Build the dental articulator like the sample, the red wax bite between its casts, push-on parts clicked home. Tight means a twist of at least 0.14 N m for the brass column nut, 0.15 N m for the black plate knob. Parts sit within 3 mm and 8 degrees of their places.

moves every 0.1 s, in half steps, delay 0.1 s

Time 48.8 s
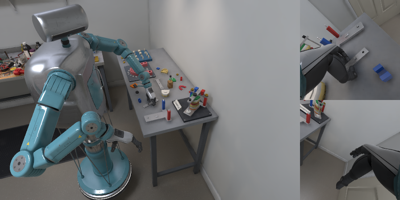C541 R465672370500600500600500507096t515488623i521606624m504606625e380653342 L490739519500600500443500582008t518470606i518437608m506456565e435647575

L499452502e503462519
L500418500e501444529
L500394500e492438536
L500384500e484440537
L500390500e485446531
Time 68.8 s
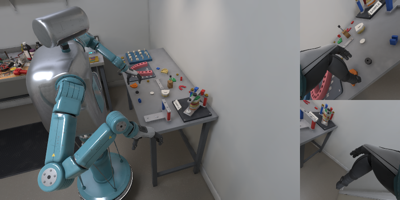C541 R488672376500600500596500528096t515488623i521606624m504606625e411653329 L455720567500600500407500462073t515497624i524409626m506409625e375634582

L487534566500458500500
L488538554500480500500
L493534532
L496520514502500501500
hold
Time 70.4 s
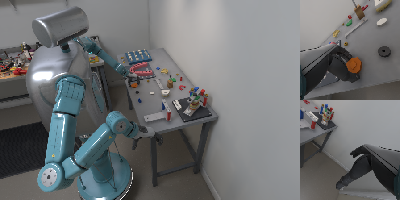C541 R488672376500600500596500528096t515488623i521606624m504606625e411653329 L454735578500600500416500446057t515490624i524416626m506420625e377642580

Li500504500m500499500
Li500505500
Li500505500
L498500499t500499500
L498484499i500505500
L502462496500506500500i500501500
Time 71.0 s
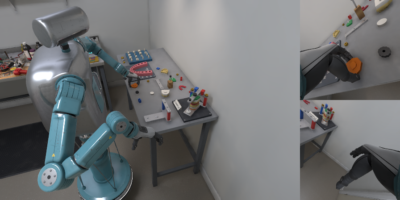C541 R488672376500600500596500528096t515488623i521606624m504606625e411653329 L453735578500600500416500446056t515491624i524421626m506419625e376641580

L512440477500518500500t501493500i500502500m500503500
L524434449500530500500t501488499i500504499m500505499
L539450423500540500500t501485499i499506499m500506499
L547474405498548499500t501487499i499507499e533506499
L551490395497556501500t501486499i499509499m500507499
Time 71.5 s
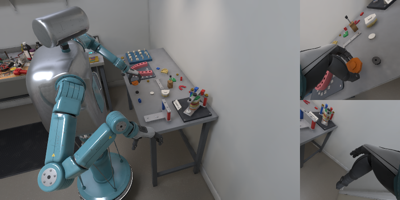C541 R487672376500600500596500528096t515488623i521606624m504606625e411653329 L459721566500600500406500467052t515488624i524421625m506421625e378637582

L553496394500562500500
L551500394500566500500
L551502394500568500500
L552500396500570500500
L551500395500572500500
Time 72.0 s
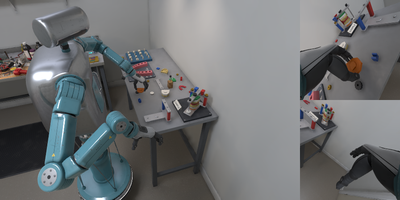C541 R488672376500600500596500528096t515488623i521606624m504606625e411653329 L473721538500600500403500525052t515488624i524422625m506421625e396642578

L551500395500572500500e606488469
L551500395500570500500e612486456
L552498396500568500500e605496442
L551498394500566500500e595512429
L551500394500562500500e587524417
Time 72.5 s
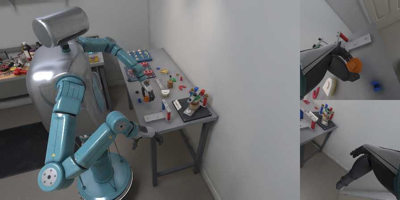C541 R488672376500600500596500528096t515488623i521606624m504606625e411653329 L487721511500600501437499578052t515488624i524422625m506421625e423642565

L551502395498556499500e579530405
L547510398498548499500
L541520409500540500500
L528530438500528500500
L516534468501518498500
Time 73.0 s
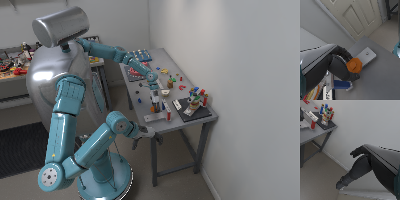C541 R488672376500600500596500528096t515488623i521606624m504606625e411653329 L499724485499600500477500597052t515488624i524422625m506421625e440649538

L506524490501508498500
hold
hold
hold
hold
hold
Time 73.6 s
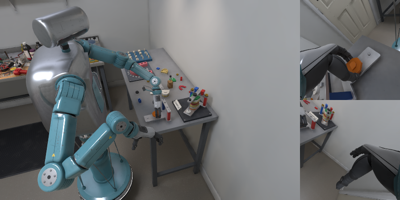C541 R488672376500600500596500528096t515488623i521606624m504606625e411653329 L501728482500600500482500598052t515488624i524422625m506421625e441651534

L501500503
hold
hold
hold
L501502498500496494500
L500502494500494489500
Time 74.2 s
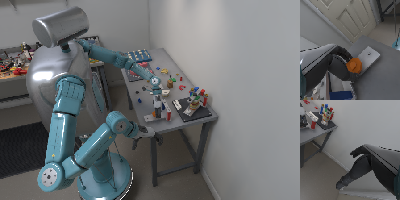C541 R488672376500600500596500528096t515488623i521606624m504606625e411653329 L501728482501600500481500598052t515488624i524422625m506421625e440651535

L498504495499496491500
L499506497
L500508500
L500510500
L498512499
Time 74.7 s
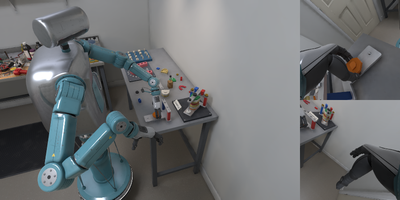C541 R488672376500600500596500528096t515488623i521606624m504606625e411653329 L501730482505600500479501598052t515488624i524422625m506421625e439653536

L500512500t500486499i500507499
L500508500
hold
hold
hold
L500500500t501489499i499505499m500505499
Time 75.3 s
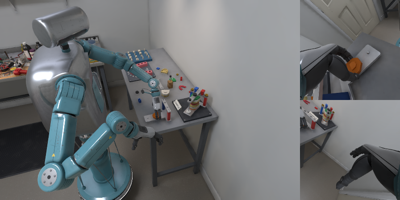C541 R488672376500600500596500528096t515488623i521606624m504606625e411653329 L501731482505600500479501598054t514490625i524421625m507421625e439653535

Lt500496500i500502500m500502500
L500498500t500501500i500499500m500499500
Lt500501500i500499500m500499500
Lt500502500i500498500m500498500
Lt500502500i500498500m500497500
L500496500t500505500i500493500m500494500
L500488500t501503500
L502476501t501501500
L502460501t501499500e509472521
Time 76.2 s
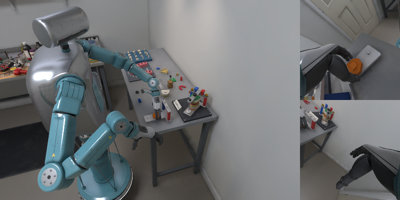C541 R488672376500600500596500528096t515488623i521606624m504606625e411653329 L501729482505600500479501598065t514494625i524414625m507414625e439652537

L500436500500500504500
L500414500500500506500
L502406501500500506500
L502408501500500506500
L500426500e507456518
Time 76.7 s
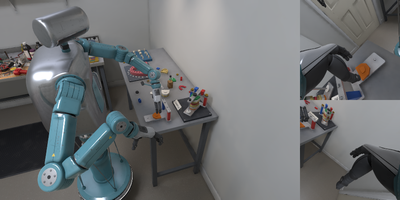C541 R488672376500600500596500528096t515488623i521606624m504606625e411653329 L501710482502600500479500598065t515493625i524414625m507414625e442640544

L500448500
L500474500499500502500
hold
L500500500
hold
